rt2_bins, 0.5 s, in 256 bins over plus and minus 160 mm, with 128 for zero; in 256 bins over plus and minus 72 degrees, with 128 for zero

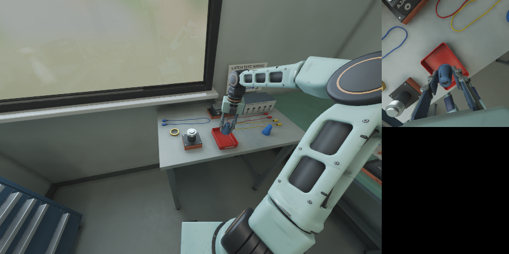R 522 -63 951, 0 0 -100, -21 -98 0, 40. Camera 3 135 1438, 74 0 -68, 0 -100 0

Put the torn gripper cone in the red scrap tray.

0 128 127 124 128 128 127 207
